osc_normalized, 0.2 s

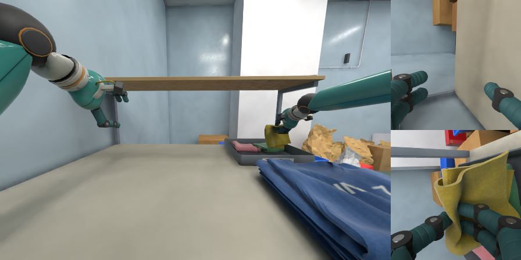R 817 -500 151, 87 -20 -46, -45 7 -89, 4, tips 0 -11 145, 12 10 145, -12 10 145. L 624 186 233, 89 -12 -43, -43 7 -90, 69, tips 0 44 145, 12 -42 146, -12 -43 146. Base. Head -6 9. Camera 194 -9 235, 98 -10 -15, -10 -99 0

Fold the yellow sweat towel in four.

[0.028, -0.002, 0.000, 0.000, -0.012, 0.015, 1.00, 0.000, 0.000, 0.000, 0.000, 0.000, 0.000, 0.000, 0.000, 0.000, 0.000, 0.000, 0.000, 0.000, 0.000, 0.000, -0.11, 0.000, 0.000, 0.000, 0.000, 0.000, 0.000, 0.000, 0.000, 0.000, 0.000, 0.000, 0.000, 0.000, 0.000]
